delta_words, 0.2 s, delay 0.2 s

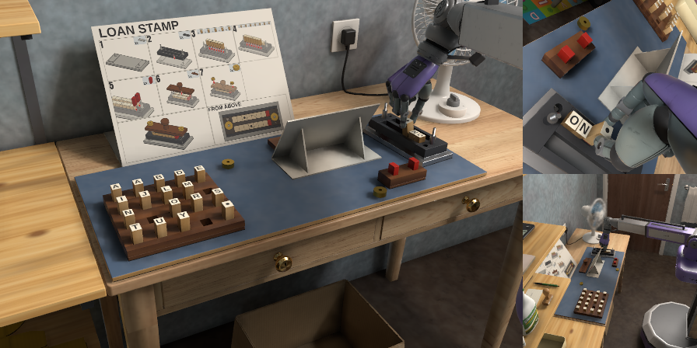R 324 484 1079, 8 98 18, -86 17 -49, 0, tips 16 35 122, 16 62 122, 7 33 70, -8 29 64, -17 31 56. Base. Camera 566, 1 50 87, 100 -1 0

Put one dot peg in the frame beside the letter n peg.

R right 6 down 8 away 2 tipnear 6 tipleft 6t502515494i501489497m500500500r500499499l500500501 B500500500
